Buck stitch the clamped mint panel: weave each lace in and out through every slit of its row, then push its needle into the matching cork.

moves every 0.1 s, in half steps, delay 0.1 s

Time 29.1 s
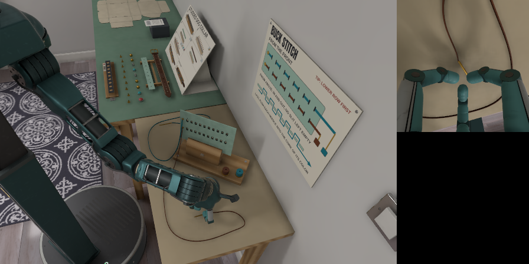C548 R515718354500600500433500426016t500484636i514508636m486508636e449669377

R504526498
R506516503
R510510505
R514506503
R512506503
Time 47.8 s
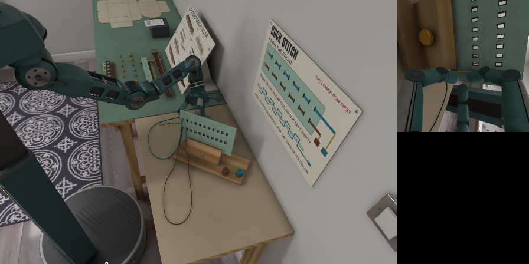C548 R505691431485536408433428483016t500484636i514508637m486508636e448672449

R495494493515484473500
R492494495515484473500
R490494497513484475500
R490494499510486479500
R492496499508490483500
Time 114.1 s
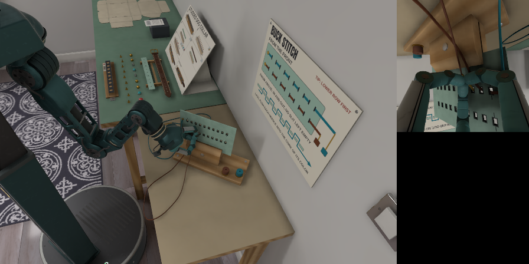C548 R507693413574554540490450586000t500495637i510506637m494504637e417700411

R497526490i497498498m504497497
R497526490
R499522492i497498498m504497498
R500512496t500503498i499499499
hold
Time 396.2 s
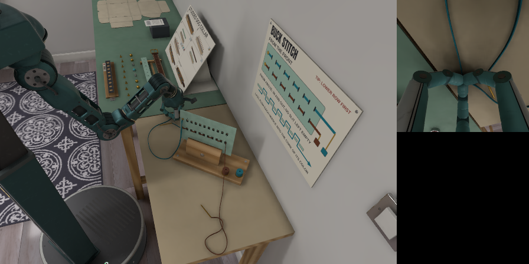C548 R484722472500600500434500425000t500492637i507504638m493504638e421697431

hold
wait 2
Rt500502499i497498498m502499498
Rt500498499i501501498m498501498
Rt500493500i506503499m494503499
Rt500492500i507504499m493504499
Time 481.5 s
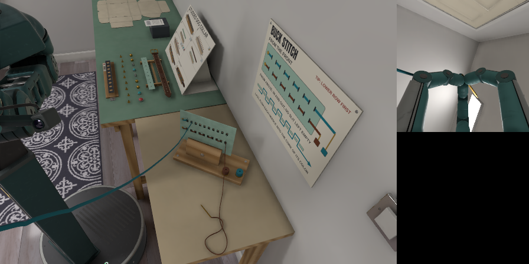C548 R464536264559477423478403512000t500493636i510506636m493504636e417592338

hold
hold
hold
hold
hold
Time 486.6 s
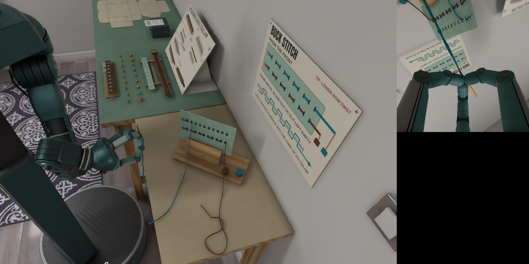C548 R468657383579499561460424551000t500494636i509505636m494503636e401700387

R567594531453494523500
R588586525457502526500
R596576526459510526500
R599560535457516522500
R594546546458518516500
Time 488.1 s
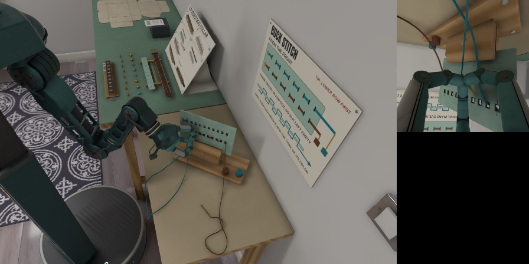C548 R505688406576558531487468594000t500494636i509505636m494503636e418700410

hold
hold
hold
hold
hold
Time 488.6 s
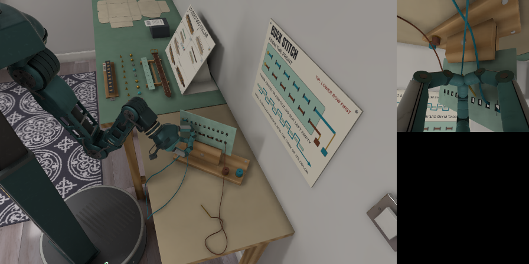C548 R505688405576558531487468594000t500494636i509505636m494503636e418700410

hold
hold
hold
R499496506502504502500
R499492512504506502500
R501490514502504502500
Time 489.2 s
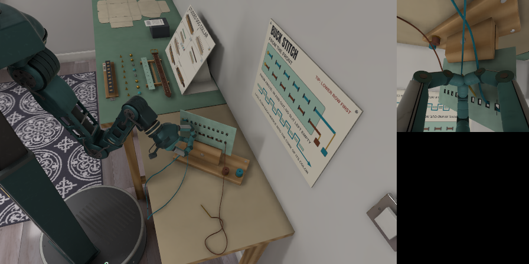C548 R505687406576558530489467594000t500494636i509505636m494503636e419700410

R503490512502502502500
R505490513
R505490511
R505490511
R505490513502500498500
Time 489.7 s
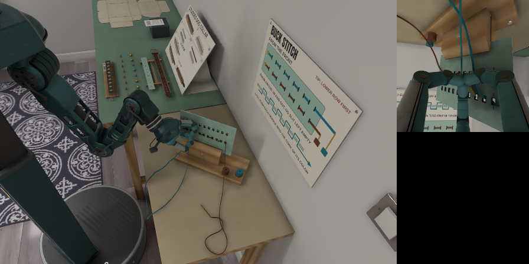C548 R506684409576559529490466593000t500494636i509505636m494503636e422699412

R505490513504500498500
R505490513504500498500
R505492511506500497500
R503494506508500497500
R502498504511500495500
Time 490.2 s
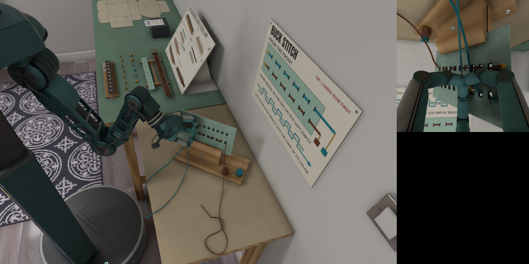C548 R507682413577556532490462592000t500494636i509505636m494503636e424698413

R500502502513500493500
R500502502513500493500
R500502500511500495500
hold
hold
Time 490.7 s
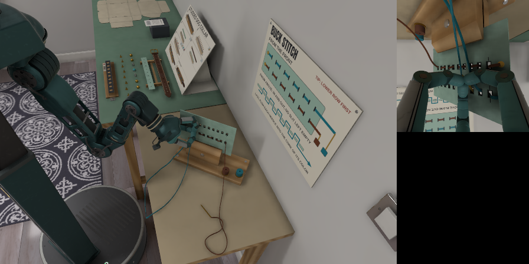C548 R507682413579549537488453588000t500494636i509505636m494503636e421699411

R500502500502500500500
hold
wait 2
Rt500508494i486492489m511494490
Rt500506495i488493492m508495493
R502504500t500505497i491495494m506496495
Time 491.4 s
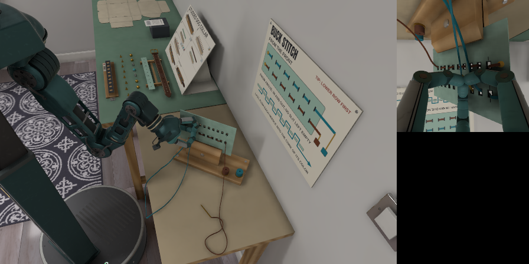C548 R507682413579549537488453588000t500494636i509505636m494503636e421699411

R502508498t500503498i492496496m505497497
R500512496i493496496m503498497
R499516494t500502499i494497497m503498498
R499520490t500501499i495497498m502499498
R497522488
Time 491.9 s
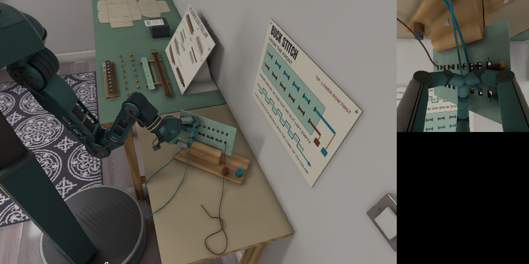C548 R507682413580547537487453587000t500494636i509505637m494504636e420699411

R498526486i496497498m502499499
R498526486m502499499
R499520488t500501499
hold
Ri497498498
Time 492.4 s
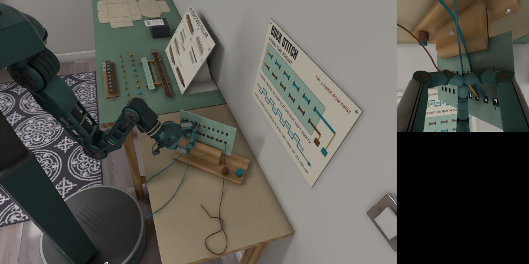C548 R507686410579549537488453587001t500493636i509505637m492505637e418700410

hold
hold
hold
hold
hold
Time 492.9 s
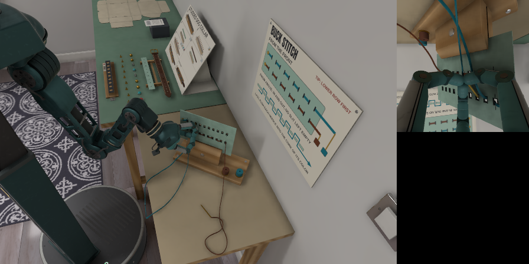C548 R507686410579548537488453587001t500493636i509505637m492505637e417700410

hold
R498490500502496498500i496498498
R498480500506492497500t500502499i495497497m505497497
R502476502509490495500
R503476506509488495500m505497496
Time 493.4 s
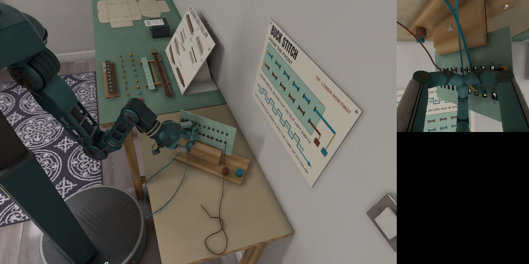C548 R507683411578546542484450585001t500493636i509505637m492505638e418700409

R503478508509488495500t500503498i494497496
R501482510506492497500i493496495m506496495
R501486508506494497500
R501488508504494496500i494496495m505497495
R501490506504494496500
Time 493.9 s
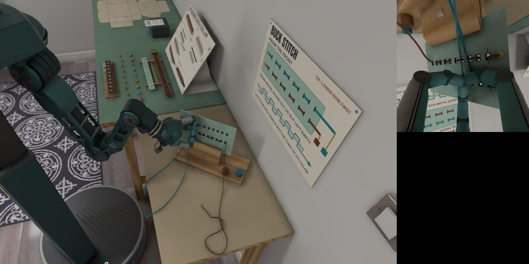C548 R508679413576540551475446580000t500494636i509505638m492504637e421699407

R501490506504496498500
R501488506504496498500m506497495
R501488506t500503498i492495494m507496495
R501488506502498498500i491495493m507496495
R501488508t500504498
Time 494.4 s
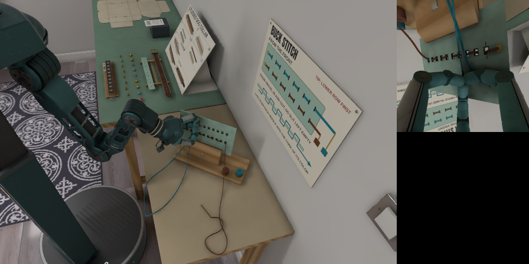C548 R508677414575538554472444578000t500494635i509505638m493504637e422698406

R499488506
hold
R499490506m508496494
hold
hold
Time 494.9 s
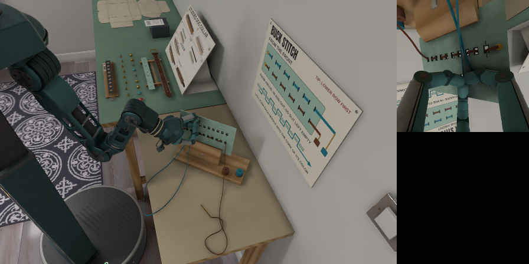C548 R508676414575538554472444578000t500494635i509505638m493504636e423698406

hold
hold
hold
hold
hold
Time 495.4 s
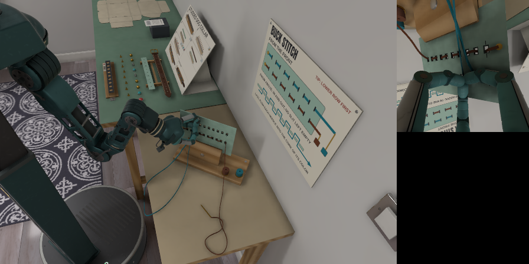C548 R508676414575538554472444578000t500494635i509505638m493504636e423698406

hold
hold
hold
hold
hold
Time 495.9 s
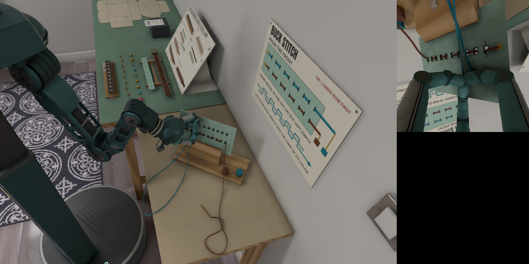C548 R508676414575538554472444578000t500494635i509505638m493504636e423698406

hold
hold
hold
hold
hold
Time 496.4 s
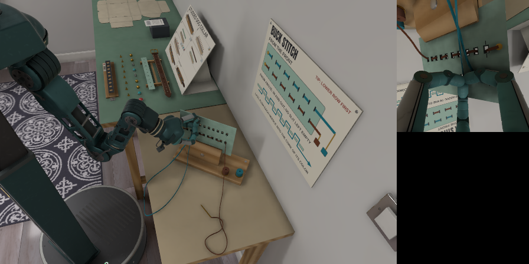C548 R508676414575538554472444578000t500494635i509505638m493504636e423698406

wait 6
Rt500503498m507496495
Rt500502498i493496494m506497496
Rt500501499i494496495m505497497
Ri495497496m504498498
R499486508t500501500
R497482508m503498498
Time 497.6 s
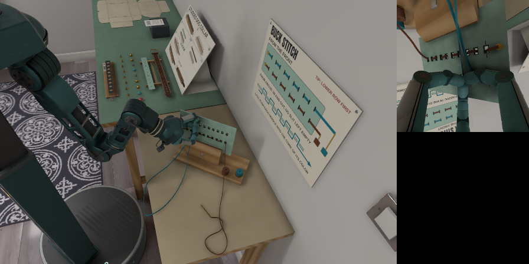C548 R508676414575538554472444578001t500494635i509505638m493504637e423698406

R497478508i496498497
R497480508m504498498
R499484508
R499480508
R499478506t500501500
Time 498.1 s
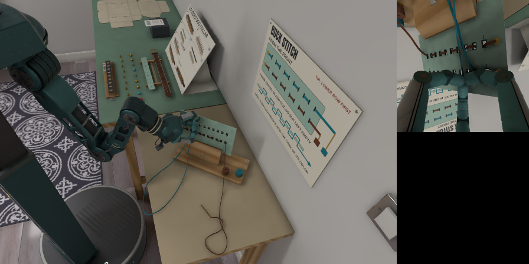C548 R508674414575538554472444578000t500494636i509505637m492505637e425697406

R500476504t500501500
R500476504
R498486502t500501499
R498496498
hold
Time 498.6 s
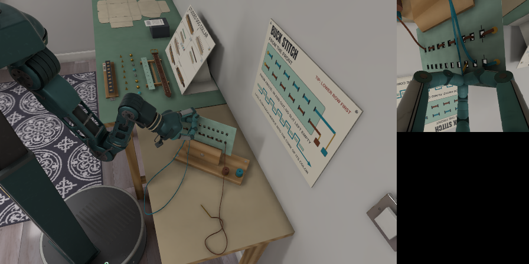C548 R507670415575537555471444578000t500493636i508505637m493504637e427696405

hold
hold
hold
R500500500
hold
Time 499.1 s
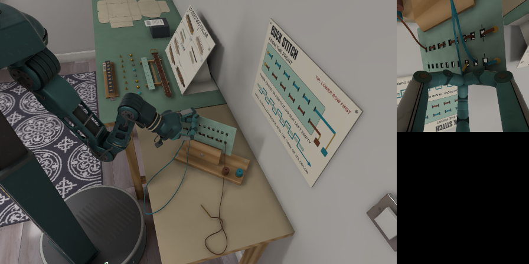C548 R507670414575537555471444578000t500493636i508504637m493504637e427696405

hold
hold
hold
hold
R500502500
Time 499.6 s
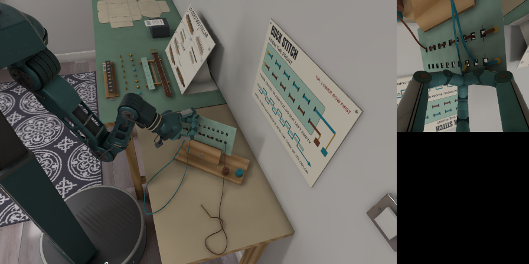C548 R507670414575537555471444578000t500493636i508504637m493504637e427696405

R502504502t500502499i496498497m504498497
R502504504
R502504504m505497497
R502506504
hold
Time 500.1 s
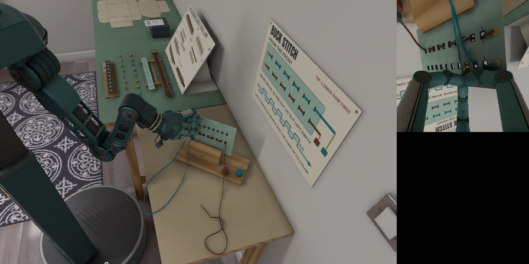C548 R508671415575537555471444578000t500493636i508504637m493504637e427696405

R500506502
R500506502
hold
R502500502
hold
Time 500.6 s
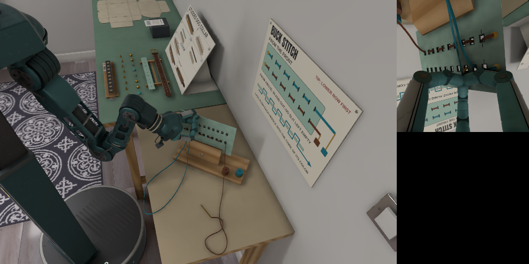C548 R508672415575537555471444578000t500493636i507504637m493504637e426697406

hold
R500500500
hold
hold
R500500496
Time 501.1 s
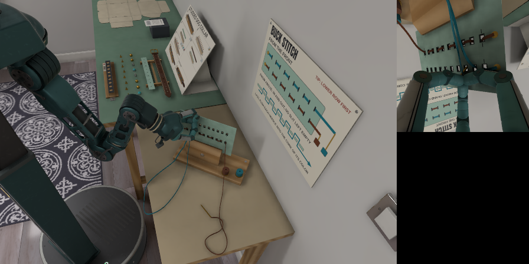C548 R508672416575537555471444578000t500493636i507504637m493504637e426697406

R499500494
R499498492
R499498492
R499498492
R499498494
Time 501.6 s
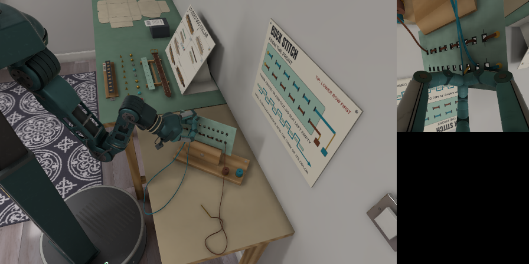C548 R507672414575537555472444578000t500493636i507504637m493504637e426696405

hold
hold
R500500500
hold
hold
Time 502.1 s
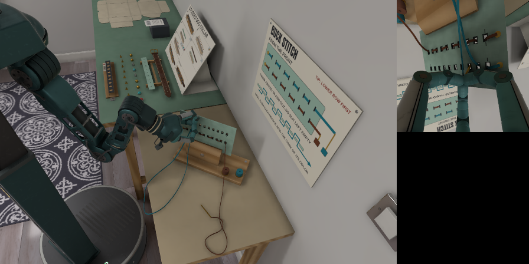C548 R507671413575537555471444578000t500493636i507504637m493504637e426696404

hold
hold
R502504500t500503498i495497497m505497496
R504506498
R504506498i495497496
